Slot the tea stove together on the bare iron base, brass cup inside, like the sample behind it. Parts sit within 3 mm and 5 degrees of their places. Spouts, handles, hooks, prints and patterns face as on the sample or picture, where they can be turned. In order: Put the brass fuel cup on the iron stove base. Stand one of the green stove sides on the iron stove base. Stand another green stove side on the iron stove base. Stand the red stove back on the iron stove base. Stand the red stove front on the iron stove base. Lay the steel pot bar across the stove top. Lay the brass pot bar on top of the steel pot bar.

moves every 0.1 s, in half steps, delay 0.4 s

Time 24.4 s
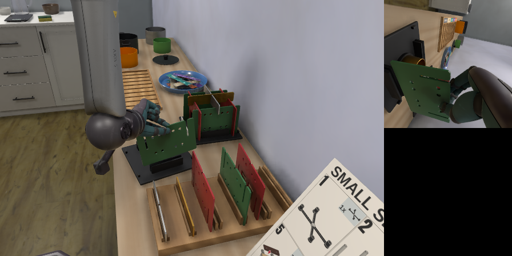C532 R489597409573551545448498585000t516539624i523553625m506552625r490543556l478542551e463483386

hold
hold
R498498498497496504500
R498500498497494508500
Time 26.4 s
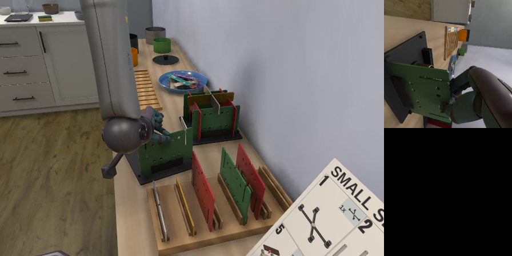C532 R489604409563561547442497581000t515539624i523553625m506552625r490543556l478542551e464487389

hold
hold
Rt498507498i500497499m500496498
Rt501500500i500500501m500499500
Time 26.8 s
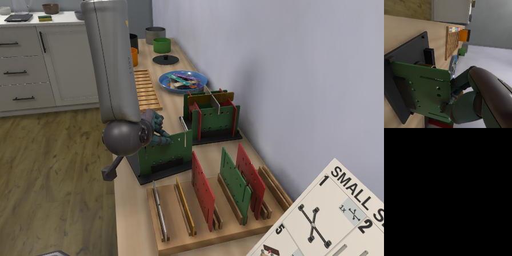C532 R489605410563561547442497581000t514539624i523553625m506552625r490543556l478542551e464489389

Rt500498500i500502500m500502500
Rt500496500i500504500m500504500
Rt499494499i500509499m500510499r500499502l500499501
R498500500t500494500i500507500m500508500r500497503l500499503
Rt500497501r500498506l500499503
Rm500501500r500499504l501499505
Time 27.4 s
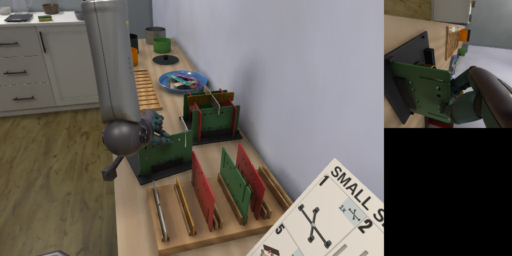C532 R489605410563561547442497581001t515537624i523554626m506553626r490543556l478542551e464488389

Rl500500503
Rr500500502l500500503
Rr500500502
Rr500500502
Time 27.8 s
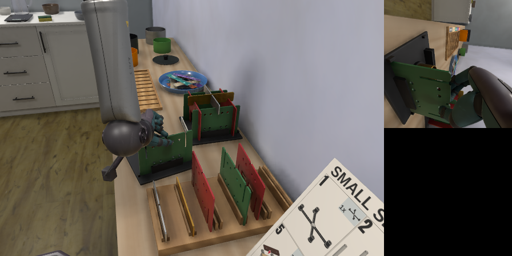C532 R489606410563561547442497581015t515531624i523562625m506562625r490540559l478541554e464489389

Rr500500502l501500501
Rr500500502
R498496498r500500502
R498484498l500499501
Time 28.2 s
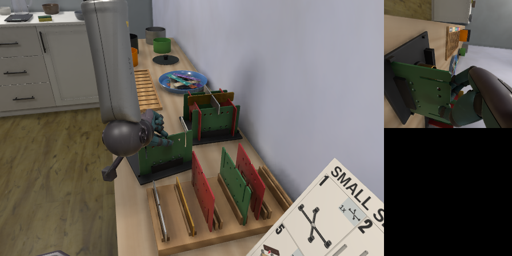C532 R489606410563561547442497581015t515532625i523562626m506562625r490540563l478540557e464489389

R500466498r500500501
R503444496500506500500
R510432491500512500500
R517438485500526500500
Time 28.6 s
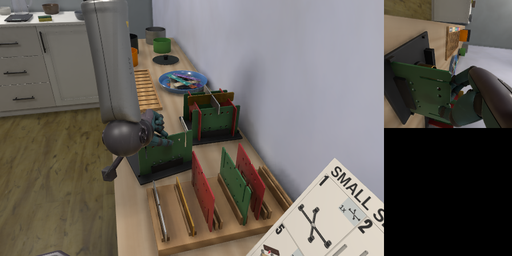C532 R489606410563561547442497581015t515532625i523562626m506562625r490540565l479540558e464489389

R526454478502538500500
R531470473502546498500
R535480471502548498500
R536484470500550498500
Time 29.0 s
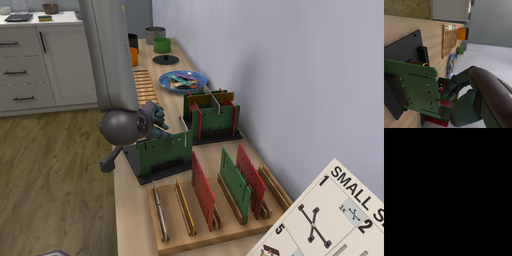C532 R489598409564561546444497583015t515532625i523562626m506562625r490540566l478539559e462481389

R535486471500550498500
R535488471500550498500
R535490471500550498500
R535492471500550498500
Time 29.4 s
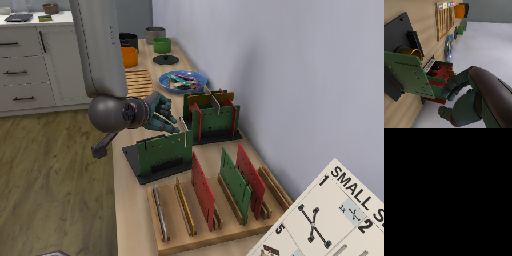C532 R495592405574561530465496594015t515532625i523562626m506562625r490540566l478539559e460475387

R538492470500550498500
R537494472500550498500
R538494470500550498500
R537494472500550498500
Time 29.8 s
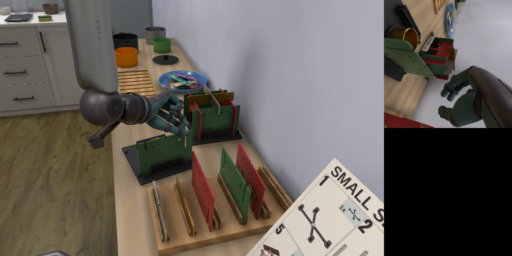C532 R502590399579560508493496600015t515532625i523562626m506562625r490540566l478539559e458472386

R539494472500550498500
R539496472500550498500
R539496472500550498500
R540496470500550498500
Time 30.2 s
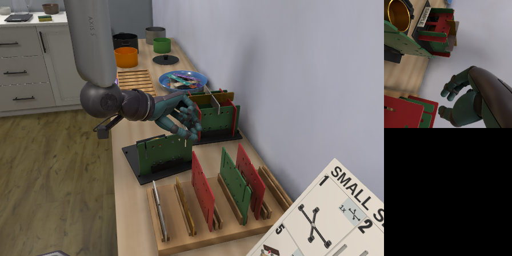C532 R508589394579560485522496597015t515532625i523562626m506562625r490540566l478539559e457470387

R540498470498550498500
R542498471498550498500
R542500471498550498500
R542502471498550498500
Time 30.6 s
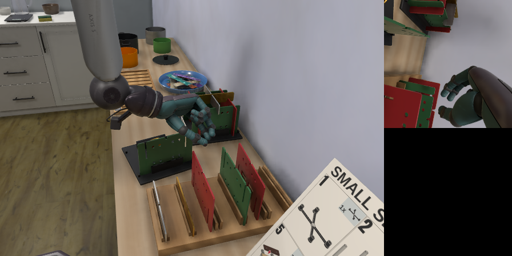C532 R515589388572559463549495587015t515532625i523562626m506562625r490540566l478539559e456470391

R542506471498550498500
R539510472498548498500e505530531
R535514475500542498500e508534526
R526518480500532498500
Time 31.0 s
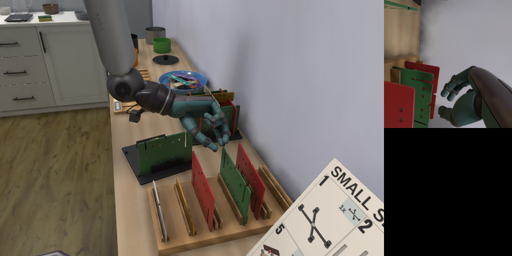C532 R522588382559558444572495570015t515532625i523562626m506562625r490540566l478539559e455471397

R516520487500522498500
R508514491
R503508494
R501500496500502500500
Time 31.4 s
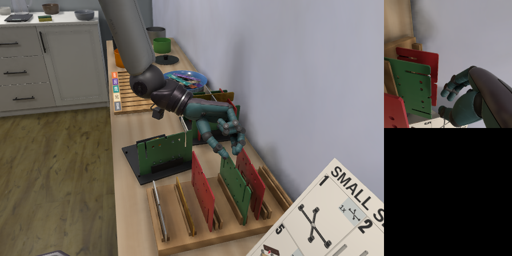C532 R528590377542557429588494548015t515532625i523562626m506562625r490540566l478539559e456475403

hold
hold
hold
R498510500
